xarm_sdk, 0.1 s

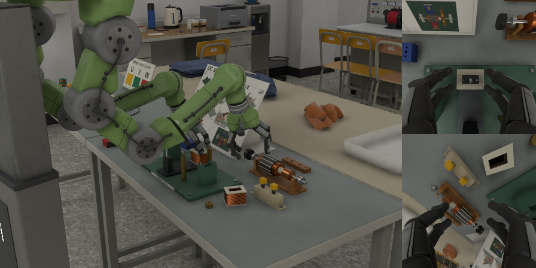R 495 -282 943, 36 -3 -93, -58 78 -25, 72, tips 18 -44 147, 18 43 147, -18 43 147, -18 -44 147. L 504 -31 888, 41 -9 -91, -22 -97 -1, 61, tips 18 38 146, 18 -38 147, -18 -38 147, -18 39 147. Base. Camera -551 -1173 1488, 64 69 -34, 72 -69 -2
right.set_servo_cartesian([494.8, -282.5, 943.4, -165.2, 15.5, -139.4])
right.set_gripper_position(483)
right.move_thumb(18.4, -44.3, 146.9)
right.move_index(18.4, 43.4, 146.7)
right.move_middle(-18.4, 43.5, 146.7)
right.move_ring(-18.4, -43.7, 146.8)
left.set_servo_cartesian([504.5, -30.7, 888.4, -179.5, -24.5, -13.2])
left.set_gripper_position(409)
left.move_thumb(18.4, 38.2, 146.5)
left.move_index(18.4, -38.5, 146.6)
left.move_middle(-18.4, -38.4, 146.5)
left.move_ring(-18.4, 38.7, 146.6)
base.move(0.0, 0.0, 0.0)

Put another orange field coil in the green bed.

right.set_servo_cartesian([455.0, -291.3, 927.4, -170.8, 12.8, -132.8])
right.set_gripper_position(485)
right.move_thumb(18.4, -44.1, 146.9)
right.move_index(18.4, 43.8, 146.8)
right.move_middle(-18.4, 43.8, 146.8)
right.move_ring(-18.4, -44.1, 146.8)
left.set_servo_cartesian([509.1, -11.6, 934.9, -174.3, -23.9, -23.3])
left.set_gripper_position(269)
left.move_thumb(18.4, 27.2, 146.5)
left.move_index(18.4, -27.5, 146.6)
left.move_middle(-18.4, -27.4, 146.5)
left.move_ring(-18.4, 26.7, 146.6)
base.move(-0.1, -0.1, 0.0)
